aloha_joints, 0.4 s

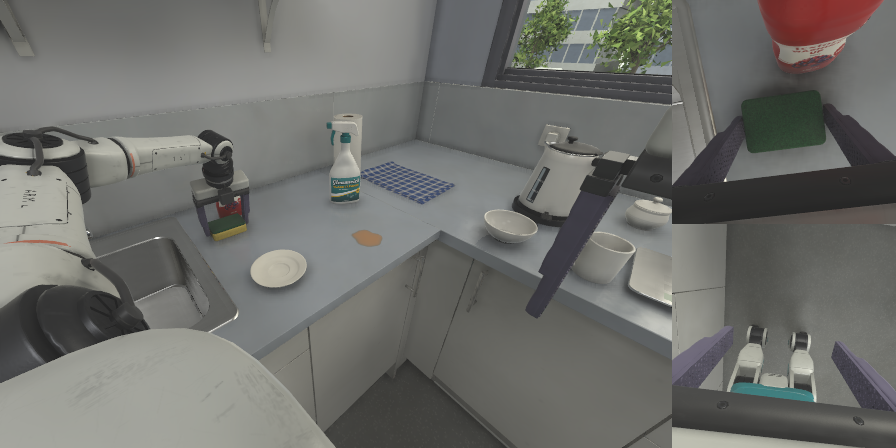R joints 127 11 -91 87 -54 97 -102, 373 7 271, 0 0 -100, 0 -100 0, 128. L joints 22 97 -37 69 -95 70 -115, 315 778 25, 2 31 -95, 100 -6 0, 100. Torso joints 350. Camera 128 68 459, 54 64 -55, 76 -65 0
[0.387, 1.695, -0.649, 1.196, -1.657, 1.228, -2.015, 0.78, 2.217, 0.188, -1.591, 1.518, -0.939, 1.698, -1.776, 1.00, 0.350]

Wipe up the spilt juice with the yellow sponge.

[0.388, 1.697, -0.647, 1.196, -1.657, 1.232, -2.016, 0.60, 2.217, 0.188, -1.591, 1.518, -0.939, 1.698, -1.776, 1.00, 0.350]
